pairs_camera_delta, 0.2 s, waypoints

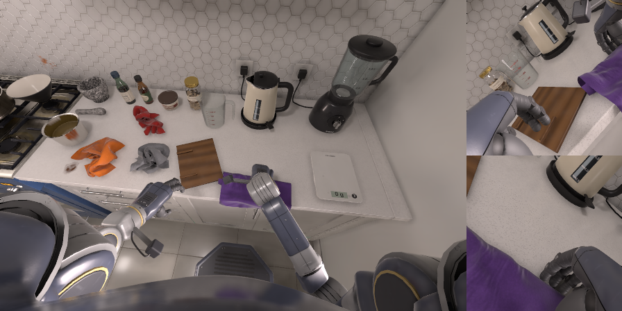R 85 108 699, 0 55 83, 20 -82 54, 59, tips 15 11 124, 21 85 126, 4 86 125, -13 82 121, -28 84 109. L -189 143 563, 11 33 94, -38 89 -26, 59, tips 15 -10 124, 24 -84 125, 6 -84 125, -10 -40 66, -21 -39 59. Base. Head 6 57. Camera 1095, 0 -54 -84

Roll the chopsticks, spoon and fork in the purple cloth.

R: position x=+0 y=+0 z=+1 grip=-4 thumb thumb_x=+0 thumb_y=+1 thumb_z=+0 index index_x=+0 index_y=-1 index_z=+0 middle middle_x=+0 middle_y=-1 middle_z=+0 ring ring_x=+0 ring_y=-2 ring_z=+0 little little_x=+0 little_y=-1 little_z=+0 | L: position x=-1 y=+0 z=+0 rotation rx=-0.5 ry=-0.5 rz=-0.2 grip=+1 thumb thumb_x=+0 thumb_y=+0 thumb_z=+0 index index_x=+0 index_y=+1 index_z=+0 middle middle_x=+0 middle_y=+0 middle_z=+0 ring ring_x=+0 ring_y=+0 ring_z=-1 little little_x=+0 little_y=+0 little_z=+0 | base forward=+0 left=+0 turn_left=+0.0
